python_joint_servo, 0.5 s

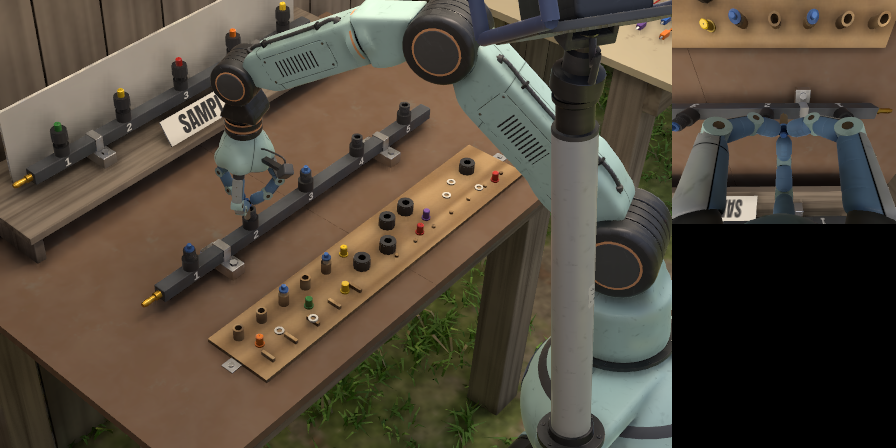R joints -17 34 78 -3 59 -42, 539 172 929, 0 1 -100, 50 87 0, 10, tips 0 -13 132, 11 6 133, -12 7 132. Torso joints 236. Base. Camera -495 1148 2109, 49 -57 -65, -75 -66 2
arm.servo_j([-0.300, 0.594, 1.362, -0.047, 1.030, -0.729])
arm.gripper.move(0.010)
arm.move_thumb(0.000, -0.013, 0.132)
arm.move_index(0.011, 0.006, 0.133)
arm.move_middle(-0.012, 0.007, 0.132)
torso.move(0.236)
base.move(0.000, 0.000, 0.000)

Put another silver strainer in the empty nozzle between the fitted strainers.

arm.servo_j([-0.239, 0.634, 1.278, -0.041, 1.067, -0.794])
arm.gripper.move(0.000)
arm.move_thumb(0.000, -0.010, 0.130)
arm.move_index(0.007, 0.004, 0.130)
arm.move_middle(-0.009, 0.004, 0.129)
